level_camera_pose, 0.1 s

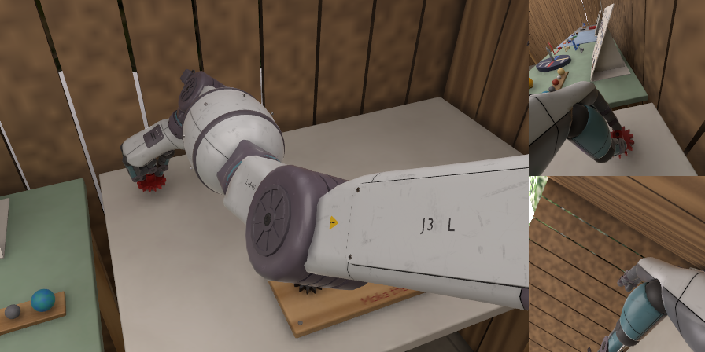R 468 319 707, -99 -10 13, 14 -6 99, 119, tips 21 -14 152, 30 130 154, 6 130 155. L -264 604 789, -18 92 35, 89 0 45, 5, tips 22 -38 153, 25 -73 155, 9 -54 82. Camera 667, -2 62 79, 100 2 0
R617580427401490513514494599119t500500500i500500500m500500500 L434651447482592535589500545005t500500500i500500500m500500500

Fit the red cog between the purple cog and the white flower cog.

L441642445485592537592499539000t501490497i501510497m500500498
